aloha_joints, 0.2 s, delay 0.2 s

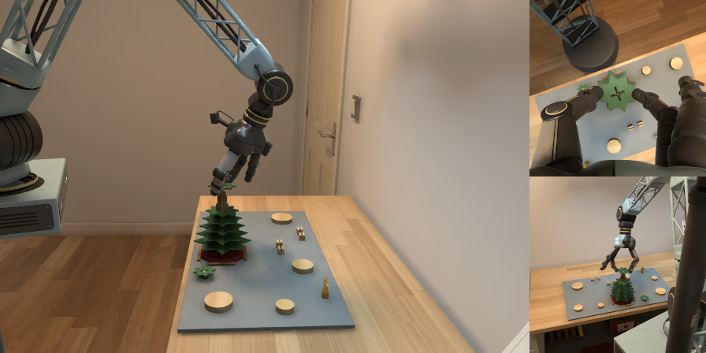R joints 33 27 23 112 3 66 -62, 547 -69 210, -34 28 -90, 65 76 0, 48, tips 0 -37 176, 30 106 171, 0 35 178, -30 106 171. Torso joints 553. Camera 265 -1040 529, 36 89 -29, 93 -37 3
[0.574, 0.470, 0.402, 1.949, 0.049, 1.154, -1.075, 0.32, 0.000, -0.037, 0.176, 0.030, 0.106, 0.171, 0.000, 0.035, 0.178, -0.030, 0.106, 0.171, 0.553]

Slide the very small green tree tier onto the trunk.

[0.578, 0.492, 0.399, 1.963, 0.053, 1.116, -1.084, 0.22, 0.000, -0.034, 0.175, 0.030, 0.106, 0.170, 0.000, 0.028, 0.177, -0.030, 0.106, 0.171, 0.553]
